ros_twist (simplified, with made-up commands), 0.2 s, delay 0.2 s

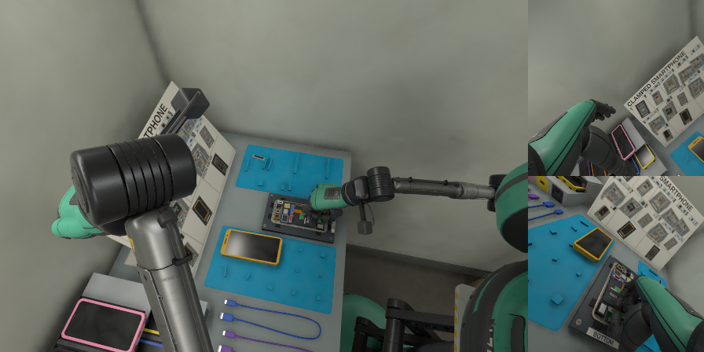R 363 -252 871, 0 1 -100, 100 10 0, 1, tips 17 34 105, 19 56 107, 6 44 71, -10 40 63, -21 40 57. L 603 40 1254, 0 0 -100, -100 0 0, 96, tips 15 12 123, 21 -106 124, 4 -106 125, -13 -107 122, -28 -104 102. Base. Camera 377 127 1617, 20 -51 -84, -94 -35 -1

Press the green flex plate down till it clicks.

right_twist: {linear: {x: 0.001, y: 0.000, z: 0.028}, angular: {x: 0.00, y: 0.00, z: 0.00}}
right_gripper: {position: 0.004}
right_thumb: {thumb_x: 0.000, thumb_y: 0.000, thumb_z: 0.000}
right_index: {index_x: 0.000, index_y: 0.000, index_z: 0.000}
right_middle: {middle_x: 0.000, middle_y: 0.000, middle_z: 0.000}
right_ring: {ring_x: 0.000, ring_y: 0.000, ring_z: 0.000}
right_little: {little_x: 0.000, little_y: 0.000, little_z: 0.000}
left_twist: {linear: {x: 0.000, y: 0.000, z: 0.000}, angular: {x: 0.00, y: 0.00, z: 0.00}}
left_gripper: {position: 0.096}
left_thumb: {thumb_x: 0.000, thumb_y: 0.000, thumb_z: 0.000}
left_index: {index_x: 0.000, index_y: 0.000, index_z: 0.000}
left_middle: {middle_x: 0.000, middle_y: 0.000, middle_z: 0.000}
left_ring: {ring_x: 0.000, ring_y: 0.000, ring_z: 0.000}
left_little: {little_x: 0.000, little_y: 0.000, little_z: 0.000}
cmd_vel: {linear: {x: 0.000, y: 0.000}, angular: {z: 0.00}}
